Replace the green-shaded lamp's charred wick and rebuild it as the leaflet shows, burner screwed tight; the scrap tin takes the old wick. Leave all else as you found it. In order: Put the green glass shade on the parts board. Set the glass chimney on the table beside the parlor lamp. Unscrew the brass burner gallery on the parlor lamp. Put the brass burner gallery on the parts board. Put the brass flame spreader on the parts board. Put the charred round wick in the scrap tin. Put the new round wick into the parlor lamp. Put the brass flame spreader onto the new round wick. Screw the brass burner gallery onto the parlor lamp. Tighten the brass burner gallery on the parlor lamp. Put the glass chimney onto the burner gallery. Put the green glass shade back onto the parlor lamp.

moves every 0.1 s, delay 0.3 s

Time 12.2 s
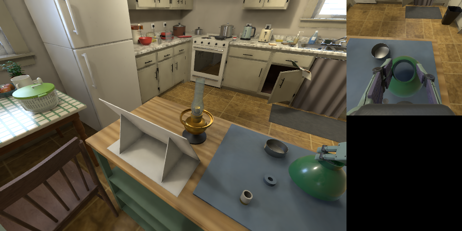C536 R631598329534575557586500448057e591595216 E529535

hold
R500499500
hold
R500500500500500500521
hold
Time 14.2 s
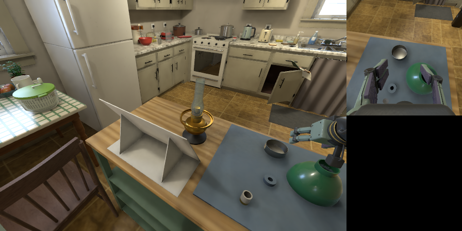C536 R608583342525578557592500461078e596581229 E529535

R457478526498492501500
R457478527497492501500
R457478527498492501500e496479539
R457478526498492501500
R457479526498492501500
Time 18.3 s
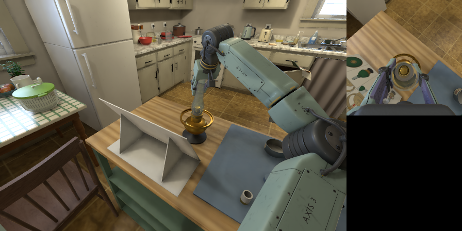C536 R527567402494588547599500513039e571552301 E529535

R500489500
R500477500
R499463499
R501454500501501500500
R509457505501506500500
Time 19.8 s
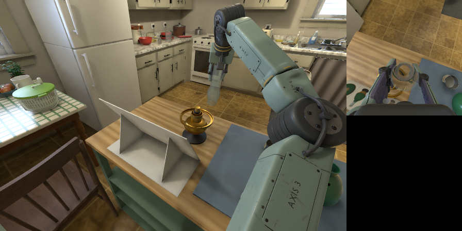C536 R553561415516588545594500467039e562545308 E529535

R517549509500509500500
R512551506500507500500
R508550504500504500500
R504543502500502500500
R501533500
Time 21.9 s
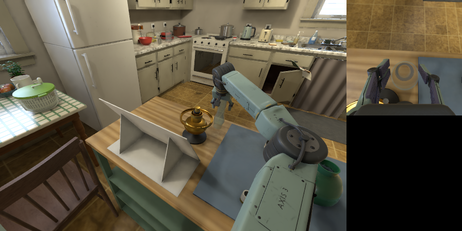C536 R564601421525588541585500448070e568563309 E529535

R500466500
R500454500
R498453498502508505500
R493463496505523512500e488486506
R490477494506537518500
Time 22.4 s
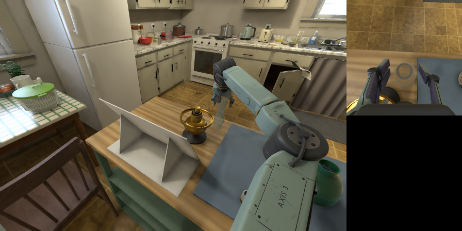C536 R564592421525588541585500448070e565557310 E529535

R488489493507545521500
R487494493507547522500
R487497493507547521500
R486499493506548520500
R486501493506549519500
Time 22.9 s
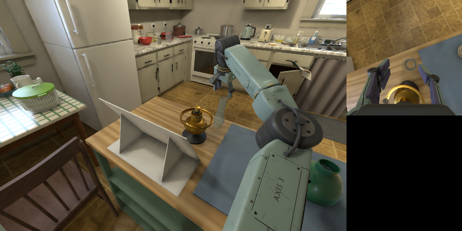C536 R560577418522590536542525413070e560552312 E529535

R487501493505549519500
R487502492505550519500e496505505
R486502492505551518500
R486502493504550516500
R487501493503551516500
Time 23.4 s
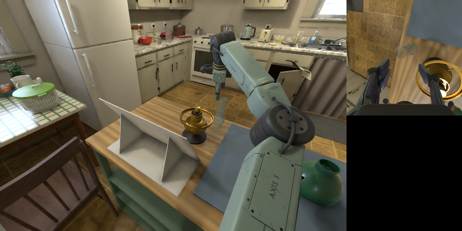C536 R553577415518594529451534420070e557552315 E529535

R487501492503550515500
R487502492502551514500
R486502493502551513500
R486501493502552513500
R487501492501551511500e496496502
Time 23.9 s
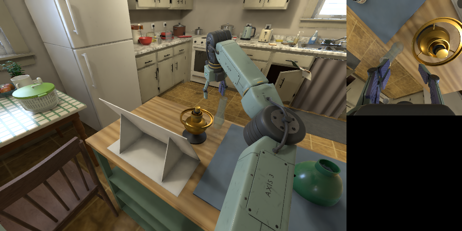C536 R546578411513597521401514494070e555554316 E529535

R487501492500551511500e495495503
R486501493500553510500e495491501
R487502493499553509500e495494500
R487501493499552508500
R486501492498553508500
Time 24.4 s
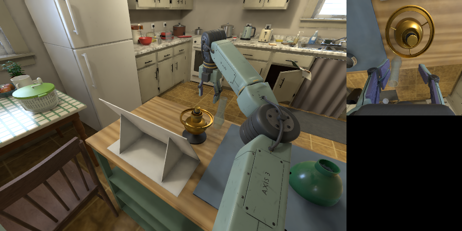C536 R538579407508599513437495578070e553552317 E529535

R486501492498553507500e496495501
R487501492497552506500e495492500
R488501493497550505500
R489501494497543504500
R492501496497531502500
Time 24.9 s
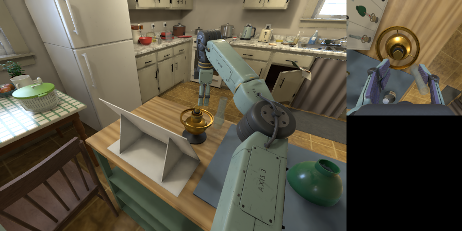C536 R531579402503600504536495593070e551550318 E529535

R495500498498519501500
hold
hold
hold
R500512500
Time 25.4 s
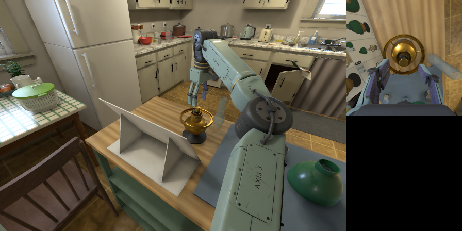C536 R527579401500600500576500565070e549549318 E529535

R500525500e511507496
R501539500e515510495
R501543500e515515496
R501537500
R500525500
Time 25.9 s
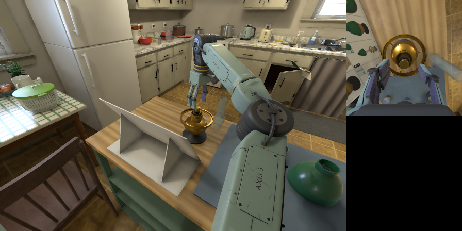C536 R527586401500600500576500565070e553552317 E529535

R500513499
hold
R500500500
hold
R500500500500500500476
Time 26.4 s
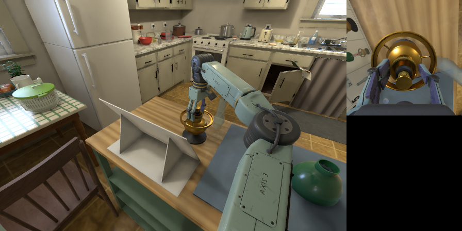C536 R527601400500600500576500565070e556557317 E529535

hold
R500500500
hold
hold
hold
hold
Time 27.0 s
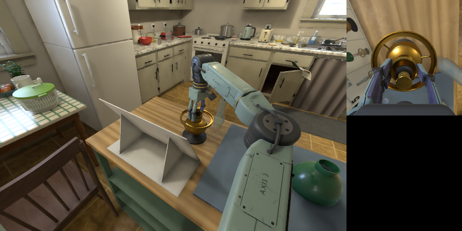C536 R527601400500600500576500565058e556557317 E529535

hold
R500500501500500500500
R500501501500495500500
R500501501500488500500
R501501500500478500500
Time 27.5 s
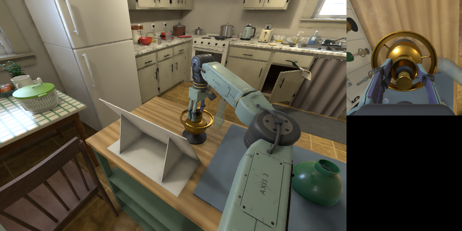C536 R527601400500600500576500565057e556557317 E529535

R501501500500467500500
R501501500500455500500
R501501500500447500500
R501501500500443500500
R501501500500443500500
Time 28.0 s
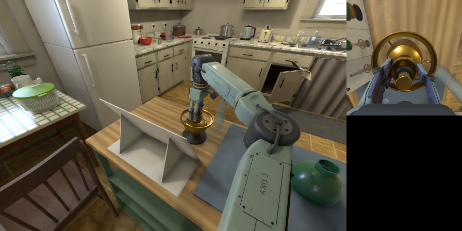C536 R527601400500600500548500588057e556558317 E529535

R501501500500443500500
R501501500500442500500
R501501500500442500500
R501501501500444500500
R501501501500443500500
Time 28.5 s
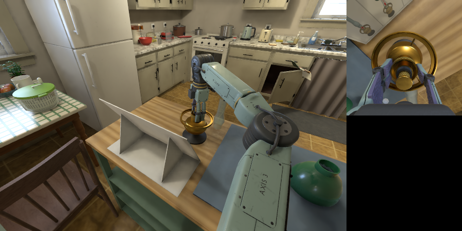C536 R527600400500600500450500586057e556559317 E529535

R501501501500443500500
R501501501500442500500e500506501
R501501501500444500500
R501501501500442500500
R501501501500443500500
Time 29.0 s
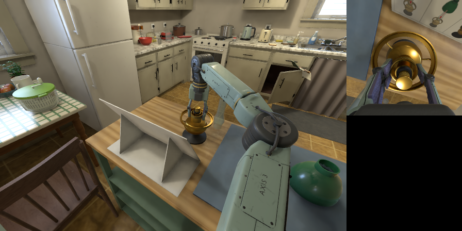C536 R527600400500600500400500502057e556560318 E529535

R501501501500444500500
R501501501500443500500
R501501501500443500500
R501501501500442500500
R500501501500443500500
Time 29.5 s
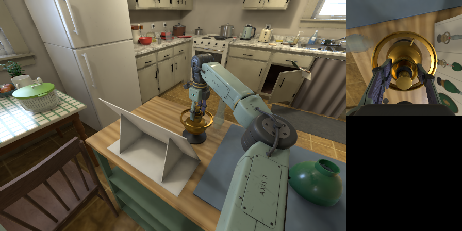C536 R527600400500600500447500415057e556561318 E529535

R500501501500444500500e500493498
R500501501500444500500
R501501501500443500500
R501501501500442500500
R501501500500442500500
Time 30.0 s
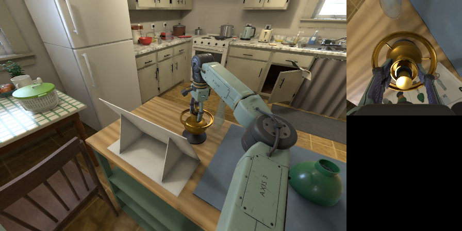C536 R527600401500600500545500411057e556559317 E529535

R500501500500442500500
R500501500500446500500
R500501500500467500500
R500501500500487500500
hold
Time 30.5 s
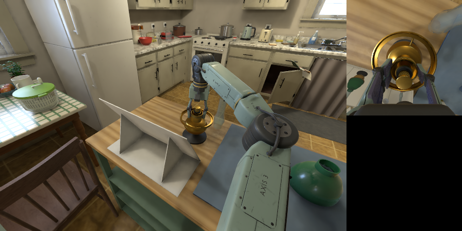C536 R527600400500600500600500494057e556560317 E529535

hold
R501501500500501500512
hold
hold
hold
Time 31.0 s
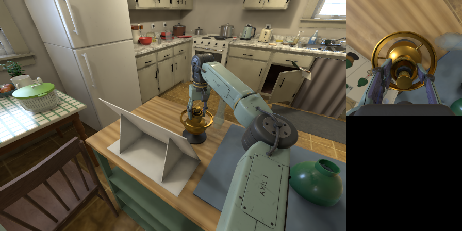C536 R527600400500600500599500514057e556560317 E529535

hold
hold
R499500500500503500500
R499500500500522500500
R500500500500543500500
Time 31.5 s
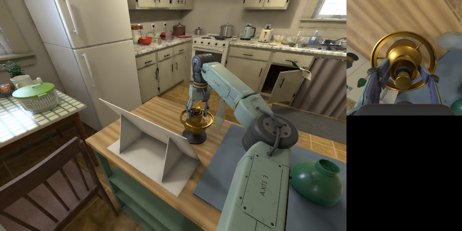C536 R527600400500600500599500513069e556560317 E529535

R500500500500555500500
R500500500500558500500
R500500500500556500500
R500500500500557500500
R500499500500556500500
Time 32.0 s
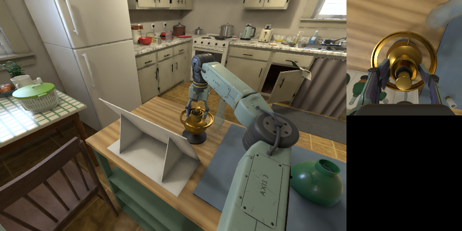C536 R527600400500600500583500445069e556559317 E529535

R500499500500556500500
R500500500500556500500
R500500500500557501500e501502500
R500500500500557501500
R500500500500556500500
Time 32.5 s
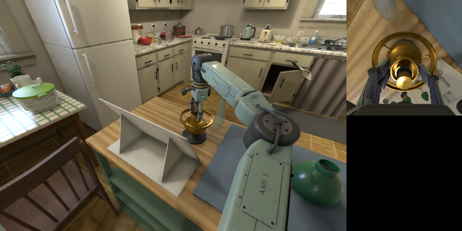C536 R527600400500600500497500400069e556557317 E529535

R500500500500556500500
R500500500500557500500
R500500500500557500500
R500500500500557500500
R500500500500557500500
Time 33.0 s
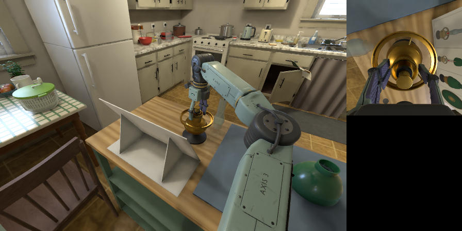C536 R527600400500600500413500451069e556557317 E529535

R500499500500554500500
R500499500500533500500
R500500500500512500500
hold
hold
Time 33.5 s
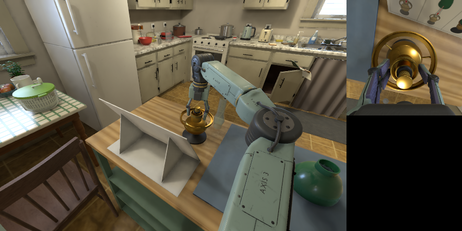C536 R527600400500600500408500539069e556555316 E529535

R500500500500500500477
hold
hold
hold
hold
hold
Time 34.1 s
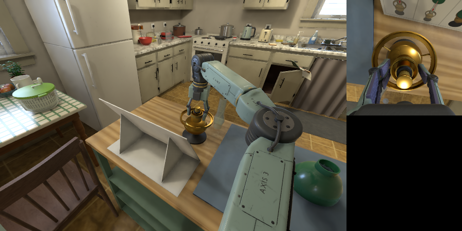C536 R527600400500600500408500540060e556555316 E529535

hold
hold
R500500500500496500500
R500500500500477500500
R500500500500456500500
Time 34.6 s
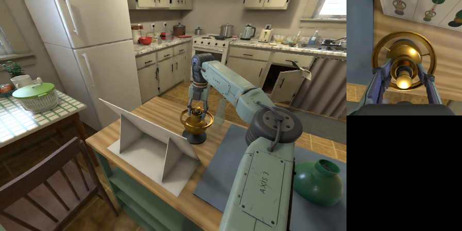C536 R527600401500600500408500540057e556555316 E529535

R500500500500446500500
R500500500500444500500
R501500500500443500500
R501500500500442500500
R501500500500443500500
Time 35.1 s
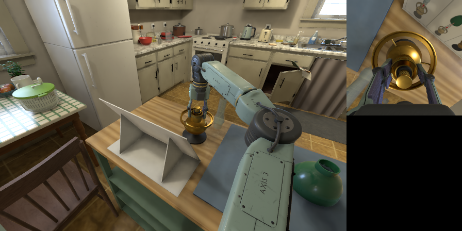C536 R527600401500600500402500480057e556556317 E529535

R501500500500444500500
R501500500500445500500
R501500500500445500500
R501500501500444500500
R501500501500444500500
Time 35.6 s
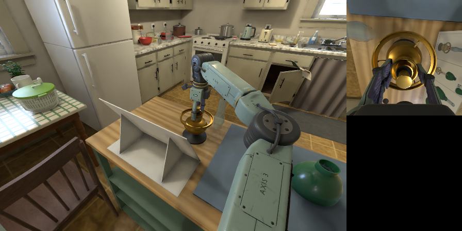C536 R527600400500600500477500403057e556557317 E529535

R501500501500443500500
R501500501500443500500
R501500501500444500500
R500500501500443500500
R500500501500444500500
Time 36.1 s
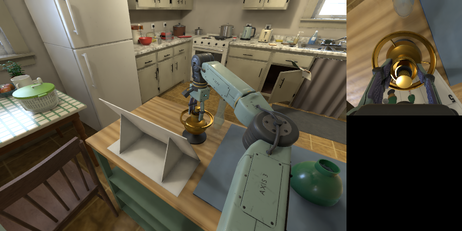C536 R527600400500600500571500430057e556559317 E529535

R500500501500446500500
R500500501500467500500
R500500501500487500500
hold
hold
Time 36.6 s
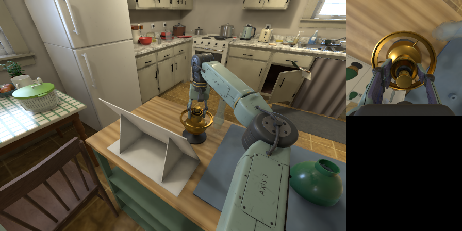C536 R527599400500600500600500509057e556559317 E529535

R500501501500500500512
hold
hold
hold
R500499500500504500500
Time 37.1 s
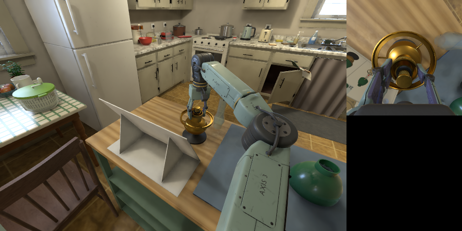C536 R527600400500600500599500514060e556559318 E529535

R500499500500522500500
R500500500500540500500
R500500500500550500500
R500500500500551500500e501503499
R500500500501552500500
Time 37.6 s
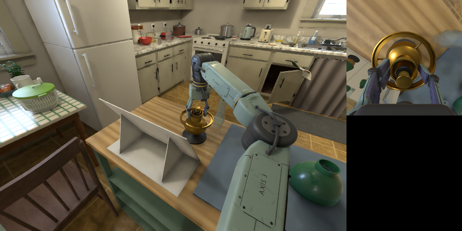C536 R527600401500600500600500493069e556559317 E529535

R500501500500552500500
R500500500500553500500
R499500500500552500500
R500500500500552500500
R500500499500551500500
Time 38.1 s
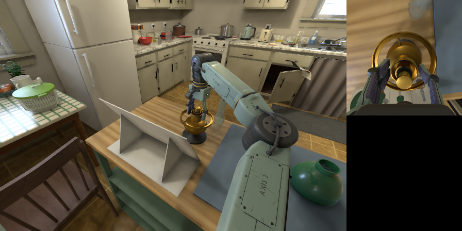C536 R527600401500600500553500415069e556559317 E529535

R500499500500552500500
R500499500500552500500
R500500500500553500500
R500501500500552500500
R500500500500551500500
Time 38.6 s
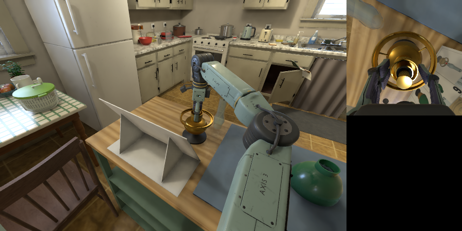C536 R527599401500600500463500407069e556557317 E529535

R500500500500553500500
R500500500501553500500
R500500500501552500500
R500499500500552500500
R500500500500548501500
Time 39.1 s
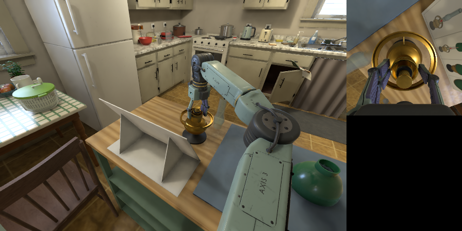C536 R527600400500600500401500485069e556556316 E529535

R500500500500532500500
hold
hold
hold
R500500500500500500477
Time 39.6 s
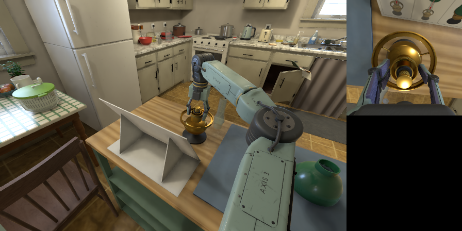C536 R527600400500600500412500548069e556554316 E529535

hold
hold
hold
hold
hold
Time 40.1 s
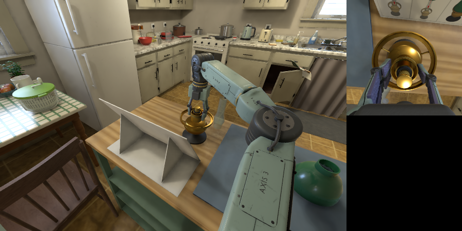C536 R527599400500600500413500549058e556554316 E529535

hold
hold
R500500500500488500500
R500499500500466500500
R500498500500450500500
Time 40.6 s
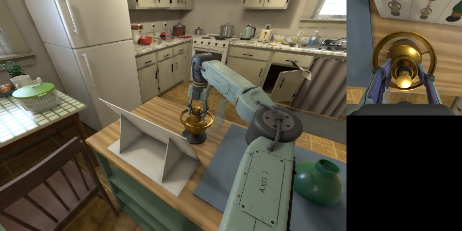C536 R527599400500600500412500548057e556554316 E529535

R500498500500444500500
R500498500500444500500
R500498500500444500500
R500498500500444500500
R500498500500443500500
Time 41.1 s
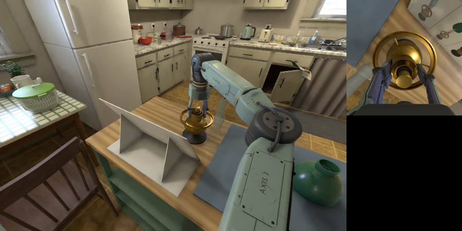C536 R527599400500600500405500468057e556556316 E529535

R500498500500444500500
R500498500500443500500
R500498500500444500500
R500498500500443500500
R501498500500444500500
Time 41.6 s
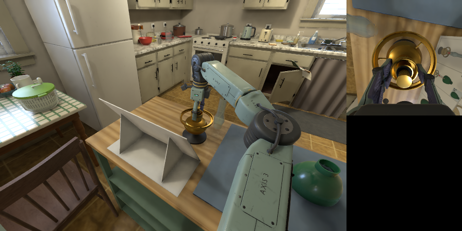C536 R527599400500600500488500401057e556557317 E529535

R501498500500443500500
R500498501500444500500
R500498501500443500500
R500498501500443500500
R500498501500444500500
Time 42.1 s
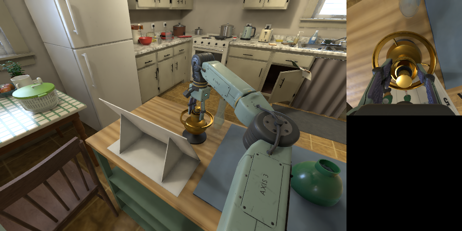C536 R527599400500600500571500430057e556558317 E529535

R500499500500455500500
R500500500500477500500
hold
R500500500
hold
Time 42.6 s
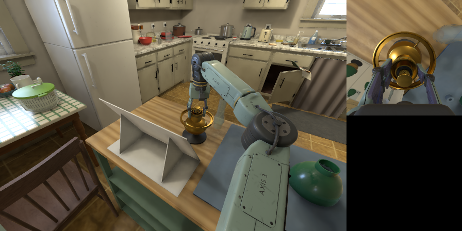C536 R527599400500600500600500504057e556559317 E529535

R500494500
R500483500
R500468500
R500456500
R502449498
R507450496500502500500
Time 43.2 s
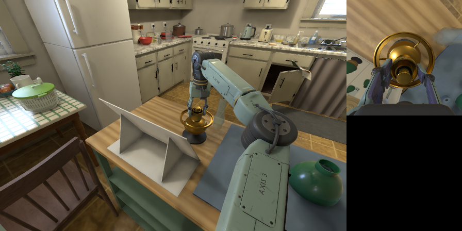C536 R527594400500600500600500504057e554555318 E529535

R519467491500505500500
R533493484500508500500
R543516479500511500500
R543526479500511500500
R540529480500510500500e537511473
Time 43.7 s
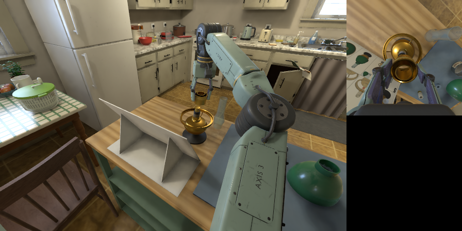C536 R533573398500600500600500499057e553546315 E529535

R539532481499510500500e532511474
R537533482499510500500e528513476
R535536482500509500500
R533539483500508500500
R530541486500508500500
